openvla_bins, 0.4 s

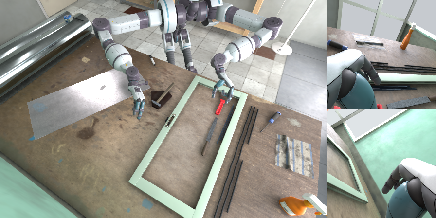R -160 32 1037, -17 96 20, 42 26 -87, 46, tips 22 13 153, 21 103 155, 8 54 93. L 372 -69 1132, -37 91 16, -87 -41 27, 45, tips 21 -13 153, 21 -103 154, 9 -54 93. Camera 1018, 0 -56 -83

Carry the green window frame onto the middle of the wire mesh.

158 178 106 148 54 131 99 128 128 128 128 128 128 128 128 128 203 142 124 129 128 128 96 128 128 128 128 128 128 128 128 128
